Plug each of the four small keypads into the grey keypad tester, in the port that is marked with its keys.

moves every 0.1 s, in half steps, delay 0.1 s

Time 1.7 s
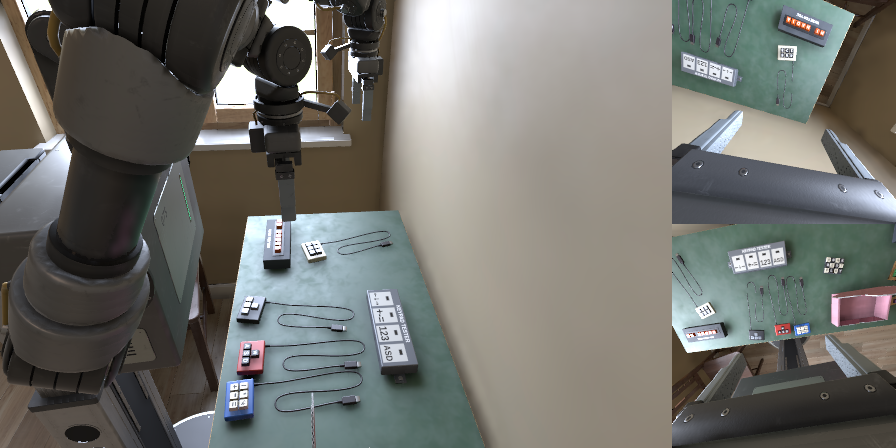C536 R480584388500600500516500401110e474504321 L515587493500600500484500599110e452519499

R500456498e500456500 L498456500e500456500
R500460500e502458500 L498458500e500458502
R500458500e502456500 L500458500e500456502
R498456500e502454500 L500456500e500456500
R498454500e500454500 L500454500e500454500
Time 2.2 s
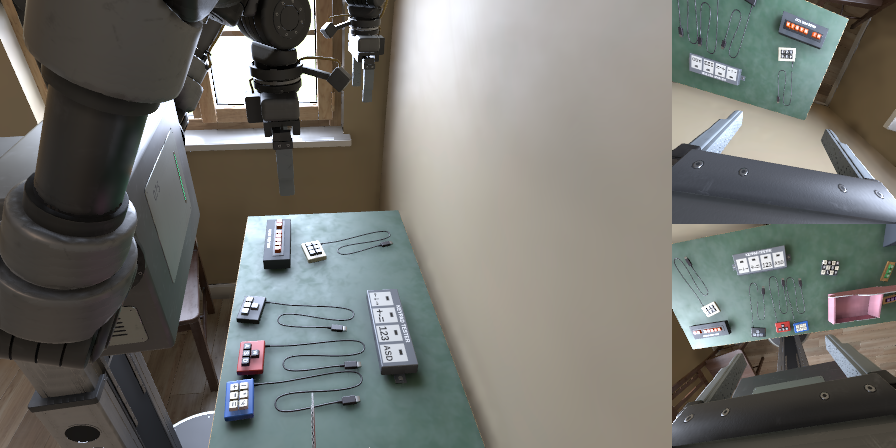C536 R480573388500600500516500401110e474493321 L515576493500600500484500599110e452508499

R500454500e500454500 L500452500e500454500
R500454500e500454500 L500454500e500454500
R500456500e502456500 L500458500e500456502
R500462500e504456501 L500462500e499458504
R500474498e508464502 L500472500e500466508
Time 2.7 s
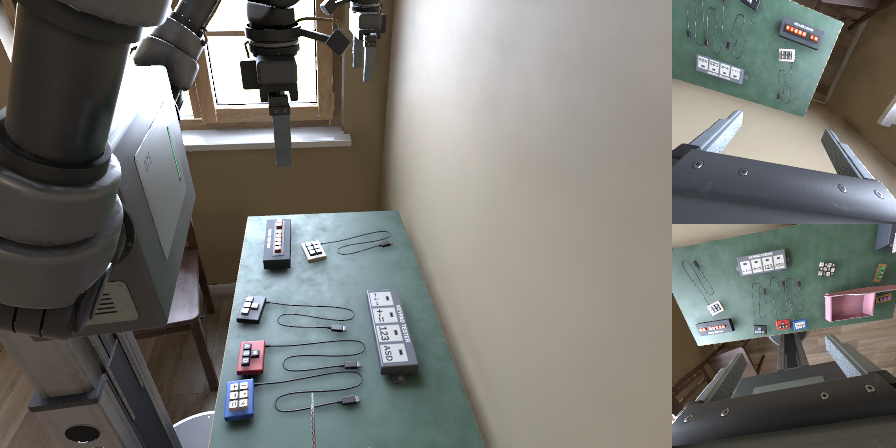C536 R480562388500600500516500401110e474482321 L515565493500600500484500599110e452497499

R500486498 L500484500
R500494500
hold
L500498498
hold
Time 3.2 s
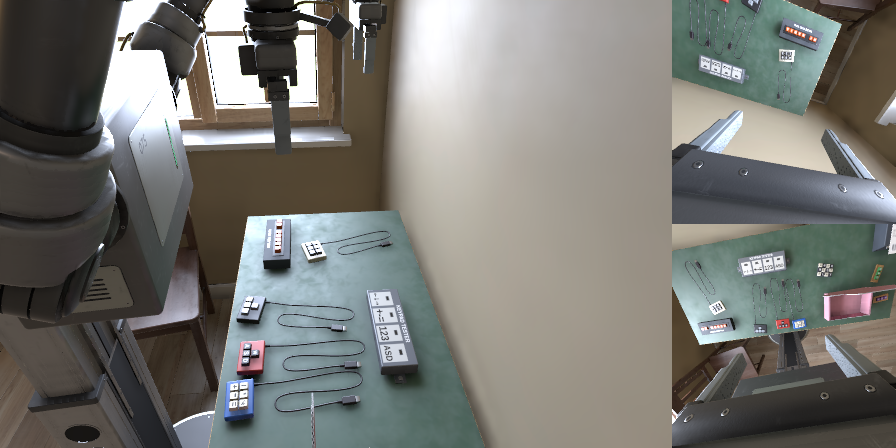C536 R480558388500600500516500401110e475478321 L515561493500600500484500599110e452492500

hold
L504508501502502500460
L510518500504506501460
L520538500506512499460
L529556499510516500460
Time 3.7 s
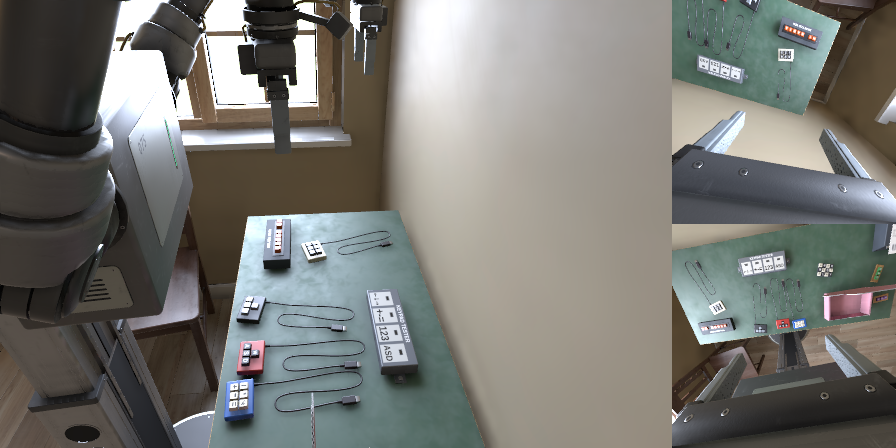C536 R480558388500600500516500401110e475477321 L516563493500600501486499599097e453493499

L539580497513522498460
L548600493515528497460e552538496
L557624480516534493500e562552498
L561642469516538491500e571574504
L558654454512540488500e575600514
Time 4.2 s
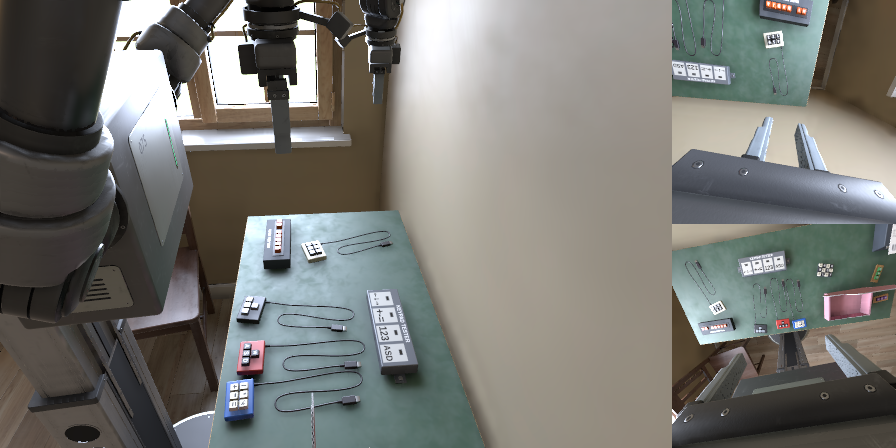C536 R480558388500600500516500401110e475477321 L526584492503599512506488599028e465502499

L552662441509542485500e574618516
L543662427503542482500e565620513
L531660412498538479500e556616503
L517652399494534478500e546620503
L505642389490530478500
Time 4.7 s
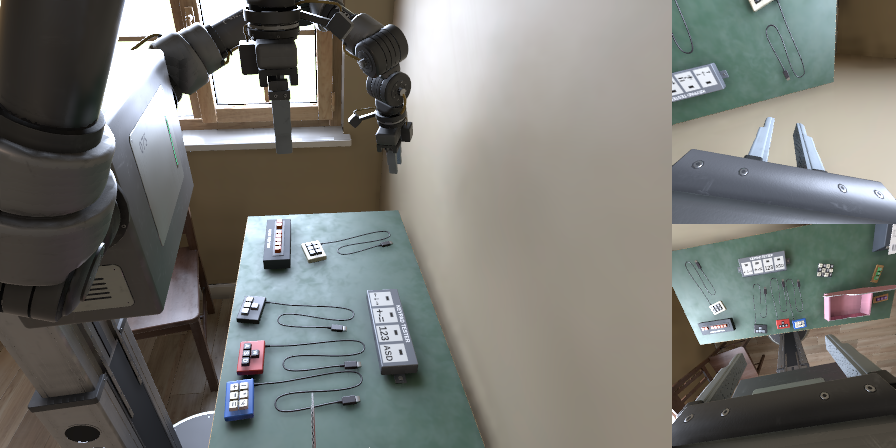C536 R480558388500600500516500401110e475477321 L538623477519597515537479591028e482528501

L491638380485526475500
L480628374481522474500
L464616371479514473500e524612480
L450602368475508473500e517608475
L436588369472498474500e511614474
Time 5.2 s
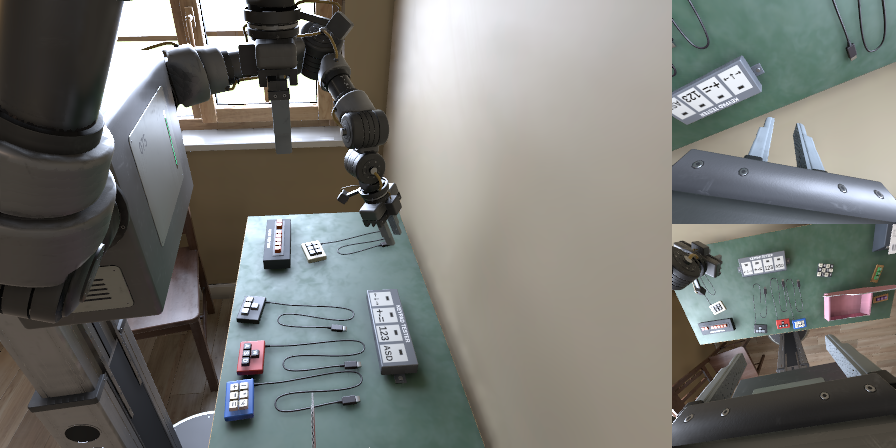C536 R480558388500600500516500401110e475477321 L535656447540592497550481584028e490557497

L423576373470490474500e504622468
L412558389472480476500e499620461
L406544408473472481500e492616456
L409530433478468486500e481618460
L415520453483468491500
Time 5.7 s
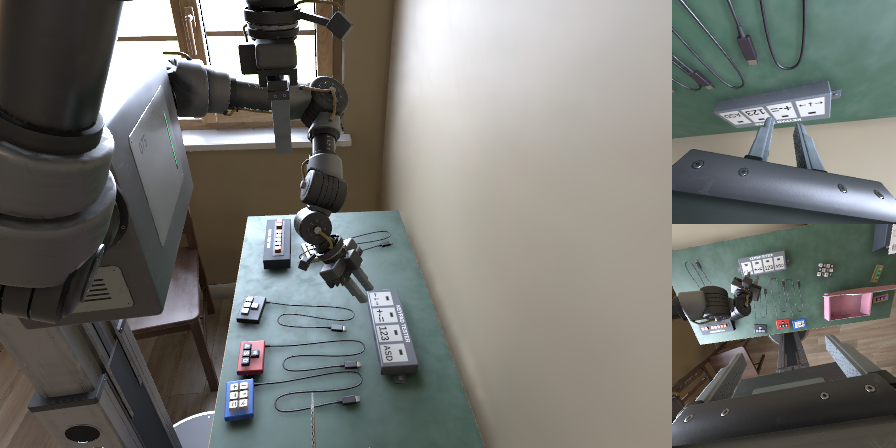C536 R480558388500600500516500401110e475477321 L516674419559579484537492592028e491585488

L431510468487472495500
L448504484493478497500
L461504501496480497500
L468504508500484500500
L476500506500488500500
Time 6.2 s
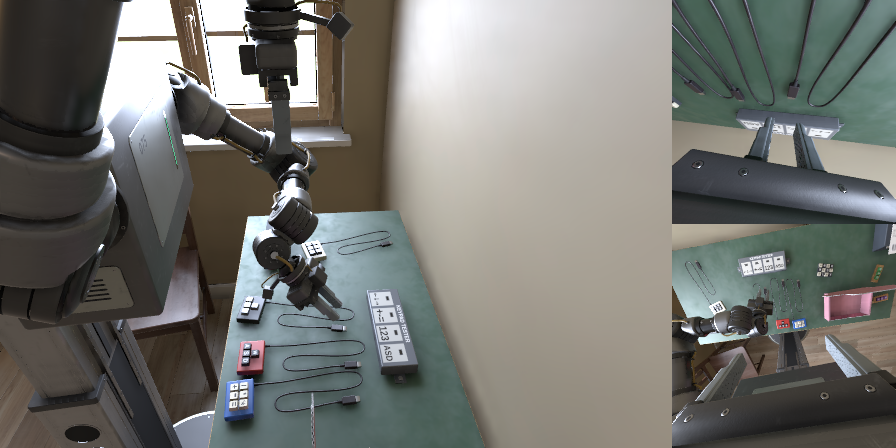C536 R480558388500600500516500401110e475477321 L500677412565575490515500599028e468625485

L487500502
hold
hold
hold
hold
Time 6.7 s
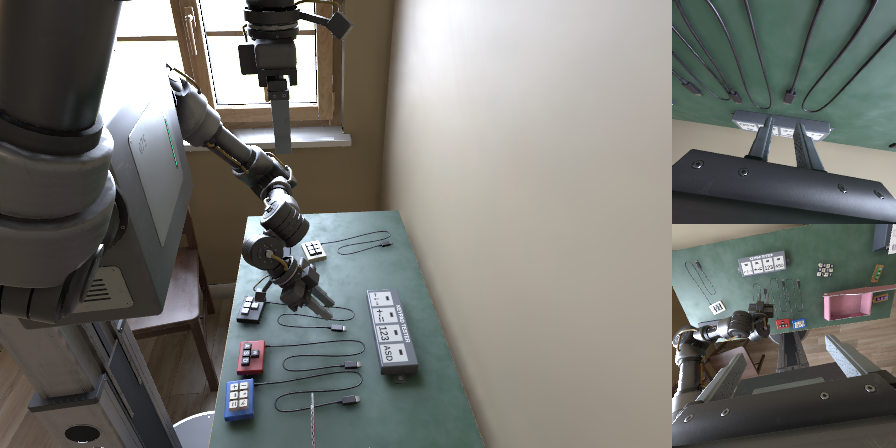C536 R480558388500600500516500401110e475477321 L497677412565575494510500600028e458633485

hold
hold
hold
hold
L504506499
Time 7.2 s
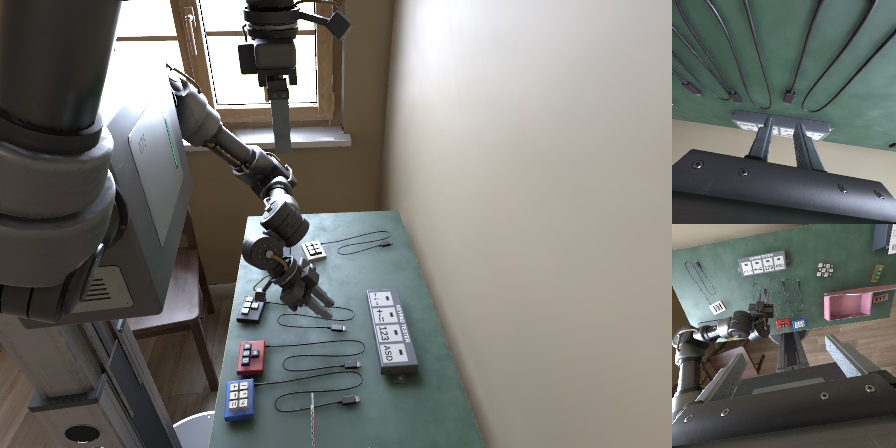C536 R480558388500600500516500401110e475477321 L497677412565575493510500600028e458633485

L506514499
L511526498
L513536498
L512544502e627386453
L509546504e608394448
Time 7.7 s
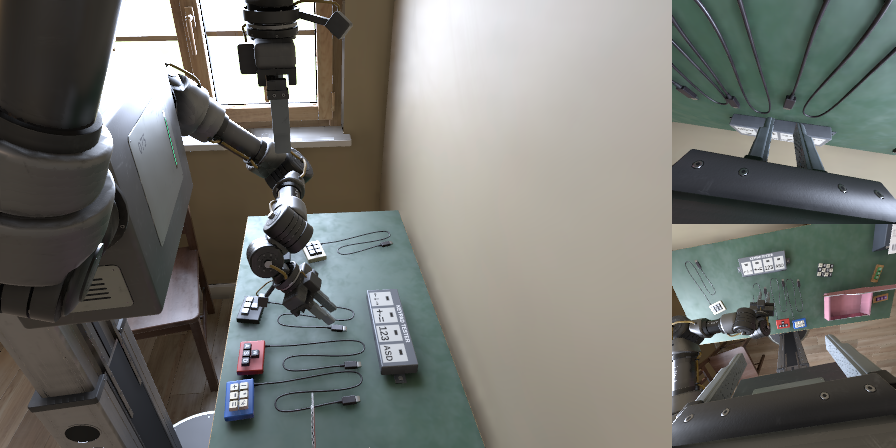C536 R480558388500600500516500401110e475477321 L499681412566575493510500599028e472622482

L505544507e570426454
L499536504e535462466
L497522504e515484485
L498512502e505496497
Le502500500
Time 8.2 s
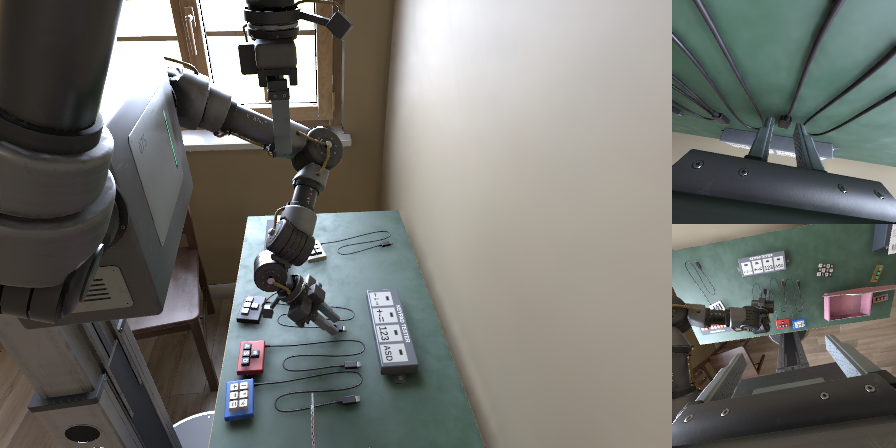C536 R480558388500600500516500401110e475477321 L500691413566575494510500600028e488606471

hold
hold
L500500500500502500472
hold
L500498500500500500500
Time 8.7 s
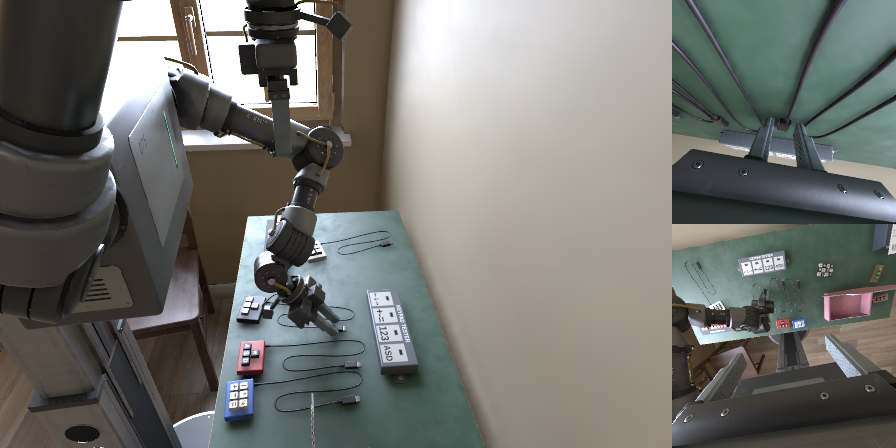C536 R480558388500600500516500401110e475477321 L500691413565575493510500599028e489605471

L498500500
hold
hold
hold
L500490500e488512522
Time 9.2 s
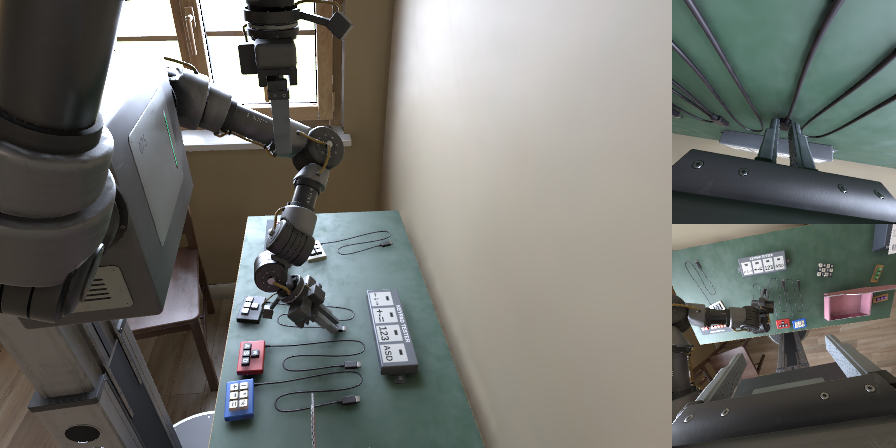C536 R480558388500600500516500401110e475477321 L500691413565575493510500599015e489605471

L500478500502502500500e474524540
L500462502506508499500e456540561
L503448505515516497500e434558565
L510438512528530493500e410578564
L519434518542546492500e394586555
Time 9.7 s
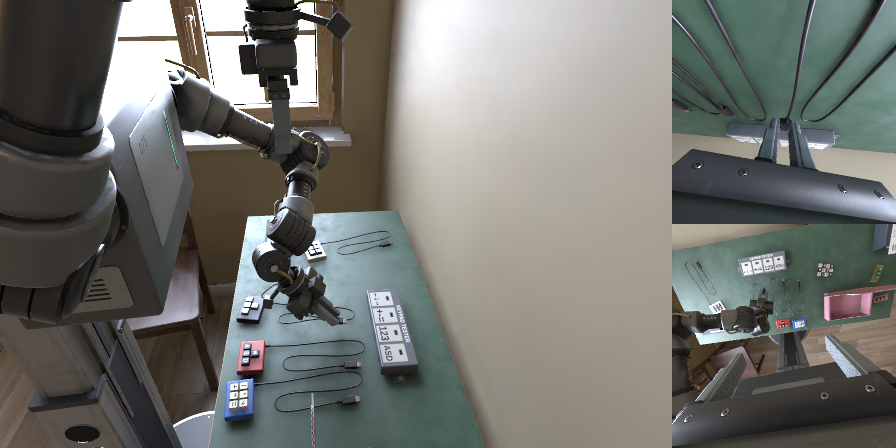C536 R480558388500600500516500401110e475477321 L500683413565576494518493598015e480613482

L529438528561564489500e391584538
L536444535576576488500e408568515
L542456537584584488500e455534501
L548470536588586489500e509488508
L555482533590586489500e555446519
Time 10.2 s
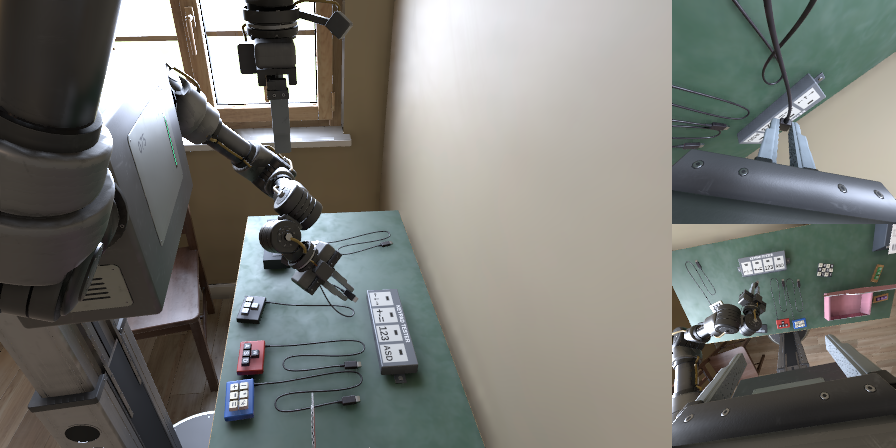C536 R480558388500600500516500401110e475477321 L508670421568573496563444554015e458630490

L555488531591584491500e584416520
L554490529591584495500e602388508
L552490526593584496500e616360490
L549494522592582498500e610354470
L547498519592580498500e594360455
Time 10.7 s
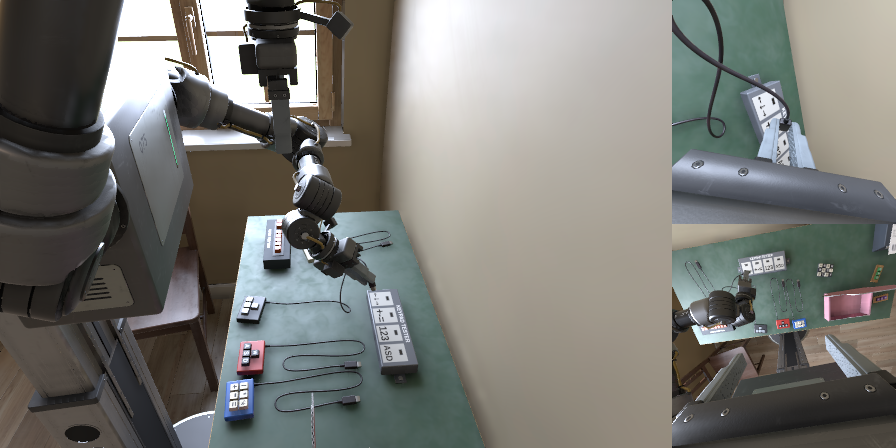C536 R480558388500600500516500401110e475477322 L521667428573569501561437452015e479608492

L542506516588574499500e575382439
L534516513584568500500e561408428
L525524509569556501500e539440434
L517530505551542502500e519472457
L508532502530524502500e506502479
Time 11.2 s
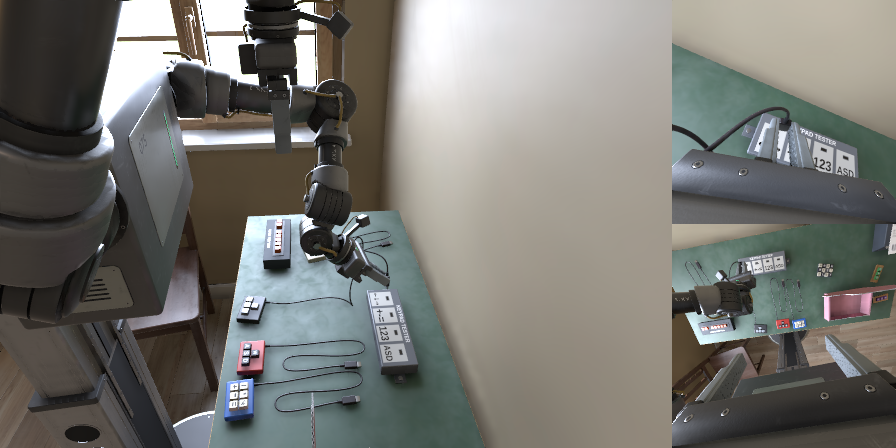C536 R480558388500600500516500401110e475477321 L530670431575566505516490402015e496581477

L502532500516512501500e501514486
L498526500e499514496
L500520500500502500500e498508502
L498512498e497508507
L498506500e494510511
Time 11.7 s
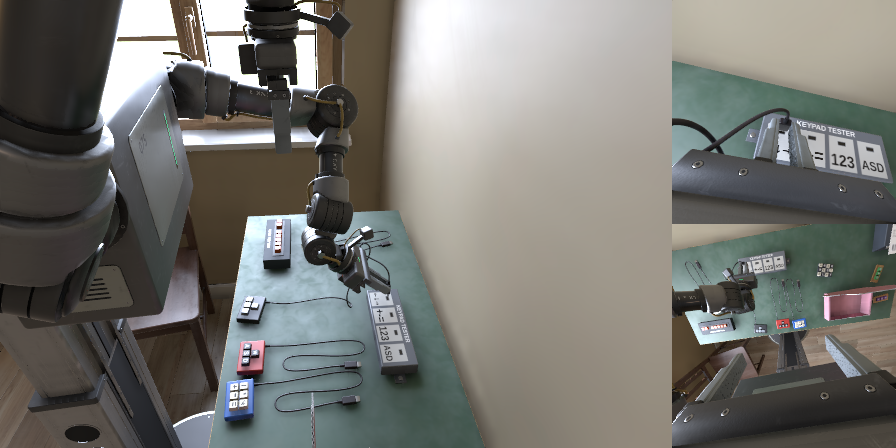C536 R480558388500600500516500401110e475477321 L531677431575566506507500400015e497582474

Le496506511
hold
hold
hold
L500500498
hold
